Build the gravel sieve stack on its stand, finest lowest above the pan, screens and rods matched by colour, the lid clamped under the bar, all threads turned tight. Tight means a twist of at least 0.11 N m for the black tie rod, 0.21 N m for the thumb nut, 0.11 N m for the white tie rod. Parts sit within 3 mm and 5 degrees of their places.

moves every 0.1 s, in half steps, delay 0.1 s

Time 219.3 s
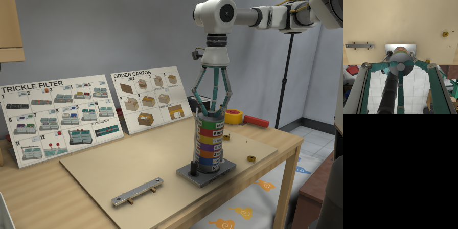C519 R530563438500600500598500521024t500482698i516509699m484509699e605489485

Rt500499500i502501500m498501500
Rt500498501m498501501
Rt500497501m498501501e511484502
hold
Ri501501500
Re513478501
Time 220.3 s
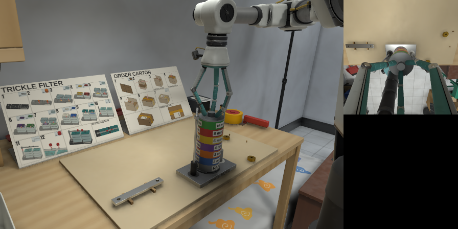C519 R530562438500600500598500521030t500479699i519511699m482511700e605487485

hold
R500476498
R493458504t500496501i503501501m497502500
R465452528500504500500t500492501i507504501m493504500e493488504
R433462549500508500500i506503500e475496506
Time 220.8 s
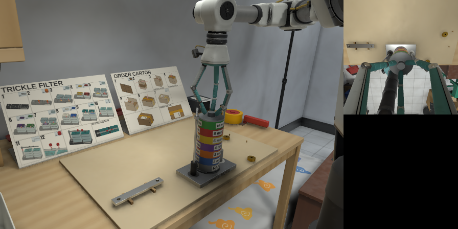C519 R530560438500600500598500521031t500478699i519511699m481511700e605486485

R402478556500520500500t500496500
R385496544500532500500
R388518512500542500500
R399540479502546502500
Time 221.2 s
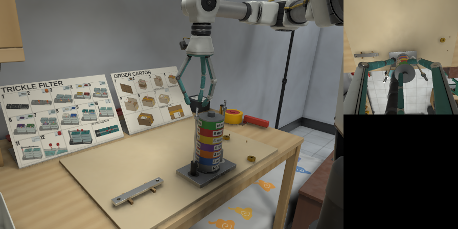C519 R517556446500600499599500512045t500471700i525514699m475515700e596488486

R415560447502548502500
R426572426502550502500
R436580412500550502500
R440586405500550502500
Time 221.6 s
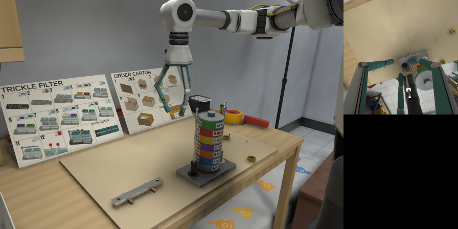C519 R502564441500600499599499486045t500471700i525514699m475515700e579495484

R443590400500550502500e410556464
R443590400500550502500e409556458
R443590400500550500500
R443590400500548500500
